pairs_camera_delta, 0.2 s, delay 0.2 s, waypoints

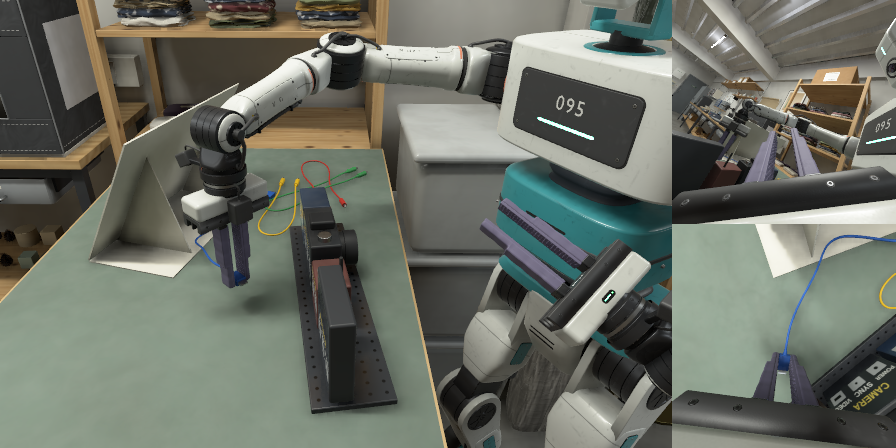R -171 88 814, -1 86 51, 69 -36 63, 19. L 213 -7 621, -70 -64 32, 70 -71 10, 26. Base. Camera 549, 1 -86 -51

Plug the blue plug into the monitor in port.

R: position x=+44 y=+8 z=-34 rotation rx=+0.2 ry=-21.7 rz=-12.9 grip=-19 | L: position x=+0 y=+0 z=+0 | base forward=+0 left=+0 turn_left=+0.0
